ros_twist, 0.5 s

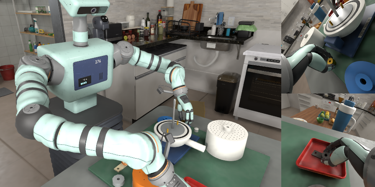R 703 -170 31, 0 47 -88, 97 -20 -10, 18, tips 13 23 105, 20 52 106, 5 53 105. L 502 161 33, 0 0 -100, -94 34 0, 13, tips 12 -25 104, 20 -52 105, 5 -50 105. Base. Camera 848 -534 491, -59 70 -40, 76 65 0

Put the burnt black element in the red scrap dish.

right_twist: {linear: {x: 0.000, y: 0.000, z: 0.000}, angular: {x: -0.01, y: 0.00, z: 0.00}}
right_gripper: {position: 0.021}
right_thumb: {thumb_x: -0.002, thumb_y: -0.027, thumb_z: 0.007}
right_index: {index_x: 0.002, index_y: 0.014, index_z: 0.003}
right_middle: {middle_x: 0.001, middle_y: 0.014, middle_z: 0.004}
left_twist: {linear: {x: 0.000, y: 0.000, z: 0.000}, angular: {x: 0.00, y: 0.00, z: 0.00}}
left_gripper: {position: 0.001}
left_thumb: {thumb_x: 0.000, thumb_y: 0.000, thumb_z: 0.000}
left_index: {index_x: 0.000, index_y: 0.000, index_z: 0.000}
left_middle: {middle_x: 0.000, middle_y: 0.000, middle_z: 0.000}
cmd_vel: {linear: {x: 0.000, y: 0.000}, angular: {z: 0.000}}
